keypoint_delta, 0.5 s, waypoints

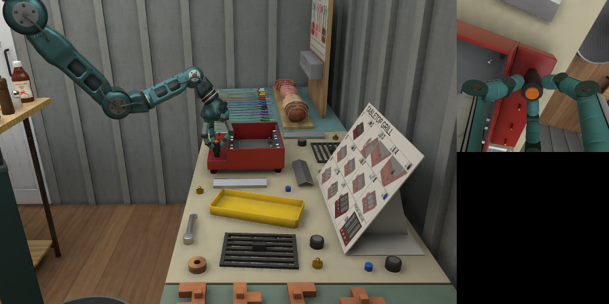R -60 520 1312, -1 100 0, -98 -1 20, 29, tips 0 -22 151, 19 11 151, -22 13 152. Base. Camera 627, -1 39 92, 100 3 0

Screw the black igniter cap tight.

R499500500498499516507499483t500501500i499499500m500500500 B500500500
